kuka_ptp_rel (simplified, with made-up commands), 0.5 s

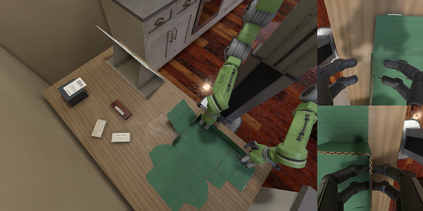R joints -16 -23 43 74 49 -118 -121, 380 -70 838, -8 14 -99, -100 2 8, 0, tips 18 -8 130, 18 6 130, -18 6 130, -18 -9 130. L joints 3 -27 42 79 47 -116 -145, 388 175 835, 0 -15 -99, 100 -4 0, 46, tips 18 31 130, 18 -31 131, -18 -31 131, -18 31 130. Torso joints 814. Base. Camera 767 -116 1625, -31 -27 -91, -69 73 2

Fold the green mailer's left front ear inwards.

L: PTP_REL {A1 2.21, A2 0.31, A3 -0.13, A4 -0.19, A5 0.21, A6 -0.44, A7 -1.95}
L: GRIP(46.9)
